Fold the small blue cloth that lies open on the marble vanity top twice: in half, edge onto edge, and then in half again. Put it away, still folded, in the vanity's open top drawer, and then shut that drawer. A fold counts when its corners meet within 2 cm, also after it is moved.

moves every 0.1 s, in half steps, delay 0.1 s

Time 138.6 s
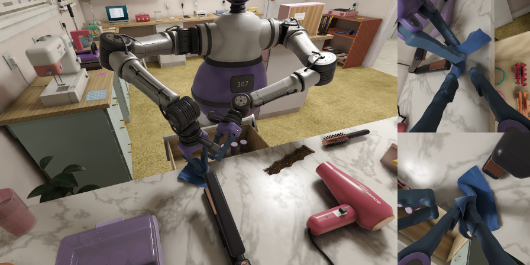C538 R499624362520598505419520444002e433545412 L509623369451551430444543571022e608570430

L500502484525500536500e525524508
R500498500 L503502485524498535500e519524507
L501502486521498532500e514520507
L499502490518500527500e510514505
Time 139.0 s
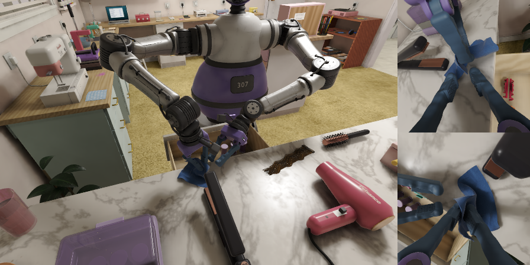C538 R499624362520598505419520444002e432545412 L509623365438549439436513575022e613575432

L501502492513500518500
L502500496505500509500
hold
L498500501500500500500
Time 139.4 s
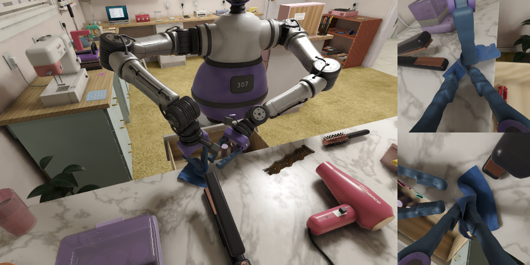C538 R499624362520598505419520444002e432545412 L509623364432545442435500576022e614577432

hold
hold
hold
R500494500 L494504500500494500500
R500488500 L490506501500488500500
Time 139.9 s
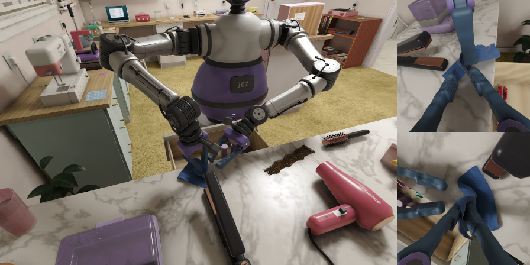C538 R499624362520598505419520444002e432545412 L509623364432545442435500576022e614577432

R500490500 L489508499500484500500
L489508496500484500500
L488508492500490500500
L487508490
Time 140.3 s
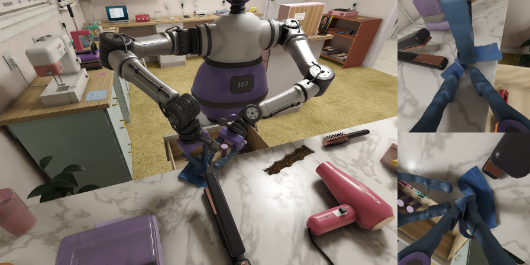C538 R499622362520598505419520444002e432545412 L506625364439546435427500569022e611584434

L490508488
L488508489
L494506492
hold
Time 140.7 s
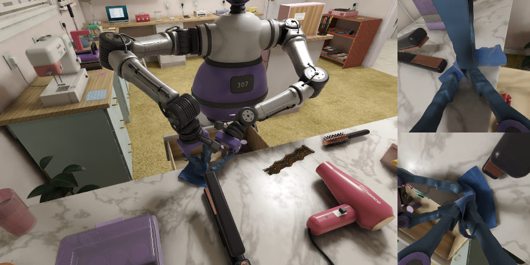C538 R499622362520598505419520444002e432545412 L504627361440546435426500568022e606585434

hold
L500500500500500500487
L500500500
hold
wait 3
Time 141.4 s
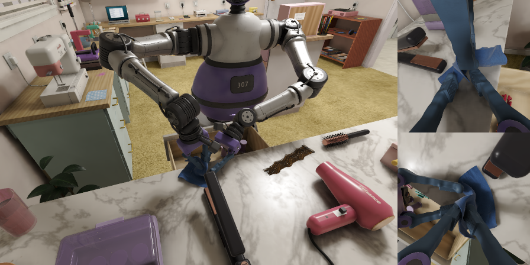C538 R499622362520598505419520444002e432545412 L504627361440546435426500568017e606585435

hold
hold
L500500500500500500495
hold
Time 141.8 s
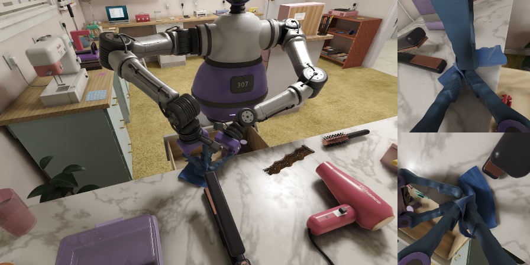C538 R499622362520598505419520444002e432545412 L504627361440546435426500568007e606585435

hold
hold
hold
hold
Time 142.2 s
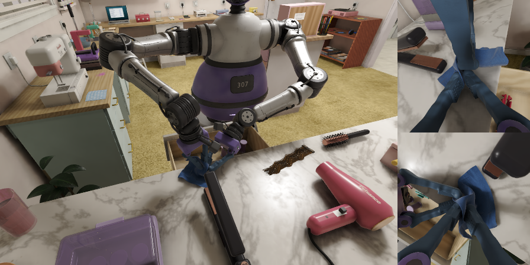C538 R499622362520598505419520444002e432545412 L504627361440546435426500568001e606585435

hold
hold
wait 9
R500500500497484500500
R500500500494468500500
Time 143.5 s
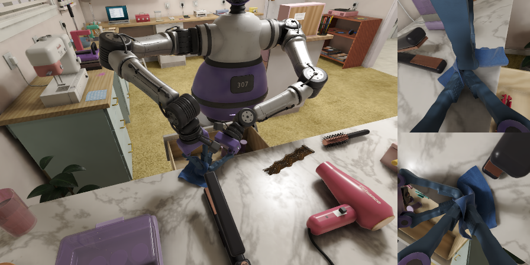C538 R499622362520598505420520443002e432545412 L504627361440546435426500568001e606585435

R500500500493464501500
R500500500493464501500
R500500500492462499500 L504498505502504499500
R500500500492462499500 L509496508503510495500
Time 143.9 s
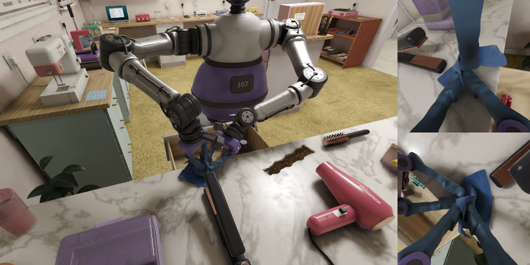C538 R499622362519598505442515420002e432546412 L504627361439546435427500568001e606585434

R500500500493464501500 L511496509505512493500
R500500500493464501500e502498499 L509496508506510495500
R499500498493464501500 L508494506506510495500
R499500498494464502500 L508490506506512492500
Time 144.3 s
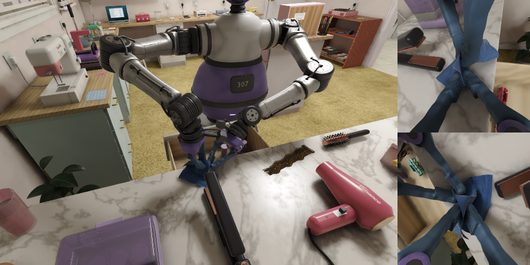C538 R499622362517598505463511408002e432546412 L506626363437551441432500574001e608578432

R499500498494464502500 L506490508507512489500
R499498498494464502500 L505488506507510489500
R499498498494466502500e506494498 L505490506508510491500
R500498497494466502500e504494499 L508488504508510491500e476424497
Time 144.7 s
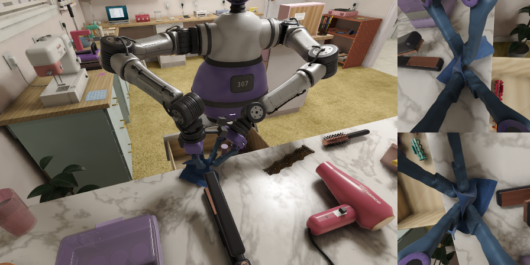C538 R498622362514599505490506401002e433547411 L507624364436558449439501579001e607564429

R499498498494464502500e502502499 L510488502507510489500e482442500
R499498498496464501500 L507488505507510489500e490466501
R499500498496466501500 L507488505508510491500e502494499
R499500496494466502500 L505488506508510491500
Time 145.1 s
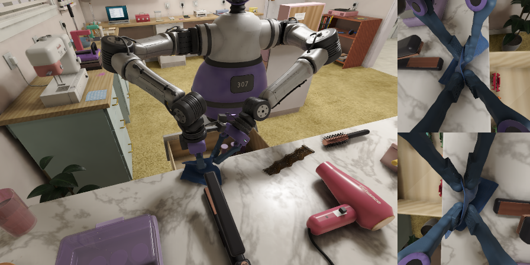C538 R498621361512599504517502401002e434547411 L509621365437565457445502584001e604551429

R497498497494466502500 L505490506506510492500
R499498498494468502500e506492498 L505490506506510492500
R499500498497480503500 L504494505
L503496503502504499500
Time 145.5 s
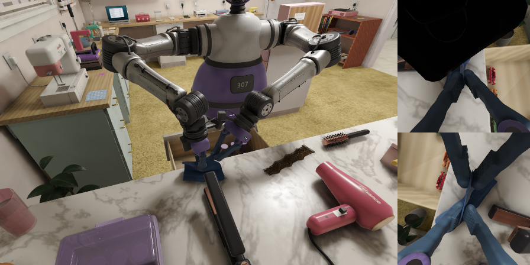C538 R498621361509600503540499408002e435546410 L509619366438570465451500587001e606554429

R497502500500500500500
L502500499
hold
hold
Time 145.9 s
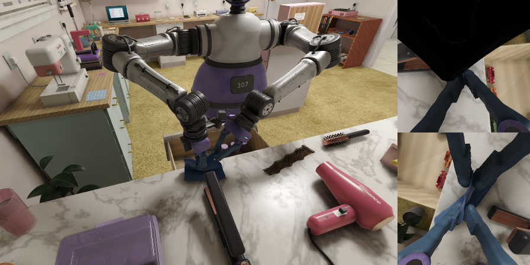C538 R498621361509600503542499409002e435546410 L509619366438571466453500588001e606555429

hold
hold
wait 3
R507504502500504500500 L510502499500502500500
R514506504500508500500 L518506500500504500500
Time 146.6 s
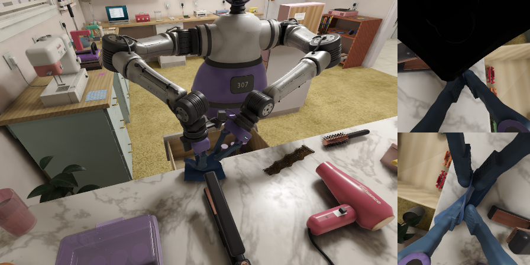C538 R498621361509600503542499409002e435546410 L509619366438571466453500588001e606555429

R517508504501510502500 L523506499500506500500
R516508507501512502500 L521506500500506500500
R516508510501512502500 L522506505500506500500
R519508513502512499500 L523504509500508500500
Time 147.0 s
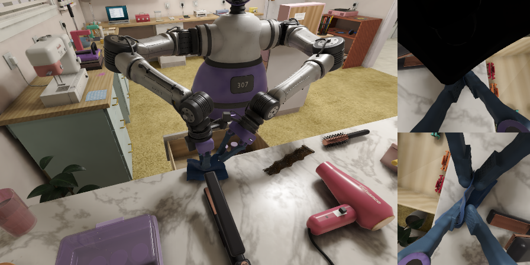C538 R502622362509600503536499407002e437546409 L514620366437571469456500590001e610557429

R521506516502514499500 L525502511500508500500
R520506517501514502500 L525504511500508500500
R520506517501514502500 L525504511501508502500
R517506514501514502500 L523504509501508502500
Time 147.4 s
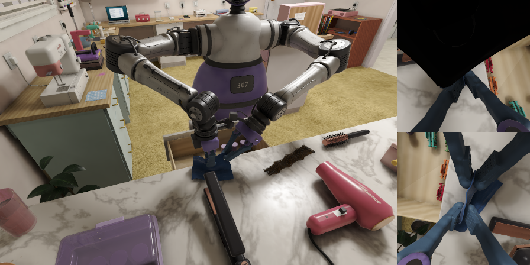C538 R506623365509600503528500404002e439546408 L518621368435571473462500592001e616560430

R511506509 L515502506
hold
hold
hold
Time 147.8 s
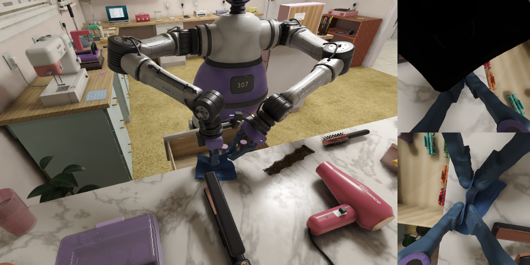C538 R509624367508600503522501403002e440546408 L521622370434571475465500594001e619562431

R499502498500502500510
R499504498500504500508
R497504500496514501500
R496504501490524503500
R493502501488528505500
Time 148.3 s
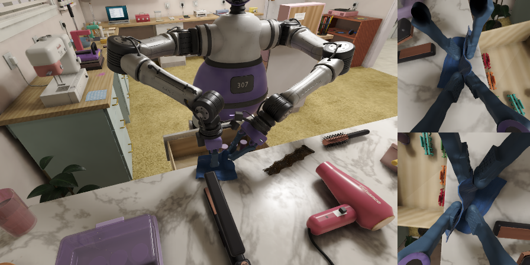C538 R508625367508600500516498401009e439546408 L522622370434571475465500594001e619561431

R487504500488528505500e494484505
R484504500488528505500 L500500500
R484500500490528503500
R484502503491528505500
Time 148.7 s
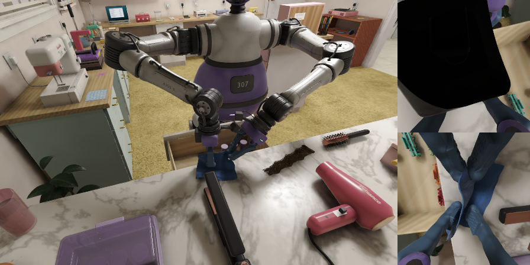C538 R506625367503599489494490401009e438543409 L522621370434571475465500594001e619561431

R484504506490528506500
R484504509490528506500
R484502509490526506500
R481504511491526505500
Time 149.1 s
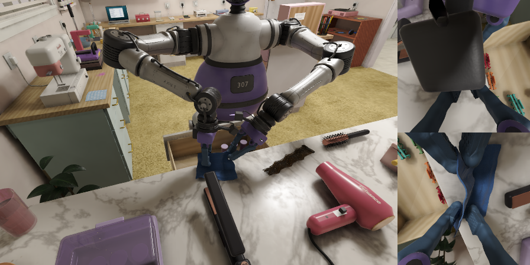C538 R502626368496598482474481405009e437543410 L522622370434571475465500594001e619561431

R479504512493526504491
R486502509494516502500
R494502502
R498500501
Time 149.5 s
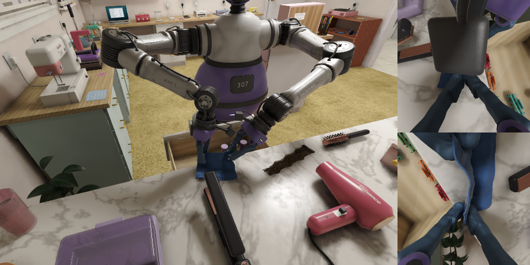C538 R499627370491597477461476411002e435542411 L522621370434571475465500594001e619561431

hold
hold
R500500500
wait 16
R499498496505490493500 L505502496499502496500
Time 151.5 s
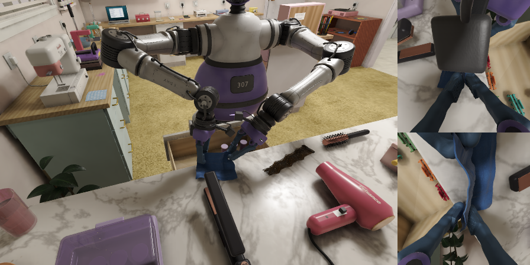C538 R499627371491597478461476411002e435542411 L522622370434571475465500594001e619561431

R499496493511480488500 L508502491499502490500
R498496491512476487500 L508504488502502487500
R498496488512476487500e486502509 L510504487501504489500
R498500488514480491500 L507504486498508488500
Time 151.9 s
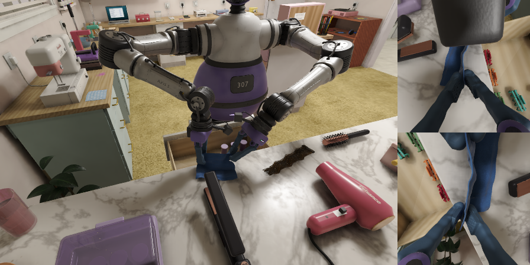C538 R498626369500599483471484406002e431544413 L523622368438575477466501594001e617560430

R500502487515482496500 L504506486495510488500
R498506488516480497500 L502510487494512490500
R498506488516480497500 L502510487494512490500
R498504488514482498500 L504508486494512490500
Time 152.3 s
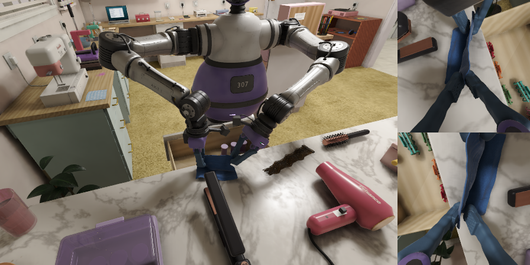C538 R498626367507600495485496401002e432545412 L524624365443579479474506596001e613561430

R500504487513482500500 L501508489494512490500
R499502493508488501500 L502506493
hold
hold
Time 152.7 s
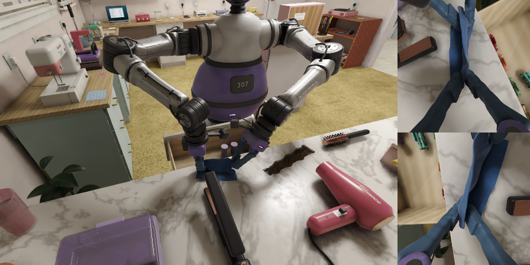C538 R498627364507600505497505400002e435547410 L525625363446582480482512598001e609562429

R500500500 L500498500
hold
hold
R500500500502500499500 L500500500
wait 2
